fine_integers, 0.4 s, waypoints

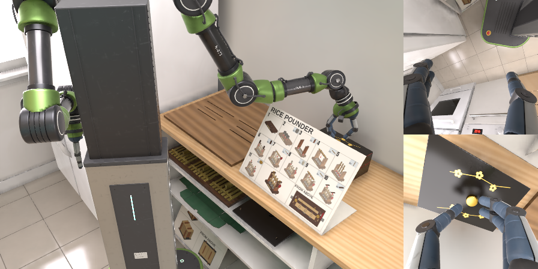R 109 -790 153, 3 1 -100, 48 87 2, 29, tips 0 -24 146, 12 23 147, -12 22 146. L 145 223 124, 25 1 -97, -97 -5 -25, 126, tips 0 75 145, 12 -74 147, -12 -74 147. Base. Camera -1080 -183 987, 83 -5 -56, -7 -100 -2
10950,-78963,15259,7806,30180,241,2897,0,-2361,14581,1152,2271,14672,-1152,2220,14612,14460,22341,12362,-21388,20289,-2549,12610,0,7516,14544,1152,-7406,14654,-1151,-7406,14654,0,0,0

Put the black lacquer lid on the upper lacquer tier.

10934,-77957,16291,7807,30189,276,3424,0,-2910,14581,1152,2821,14673,-1151,2820,14712,14453,22318,12373,-21392,20292,-2550,12610,0,7519,14542,1151,-7410,14652,-1152,-7410,14652,-7,-3,-1
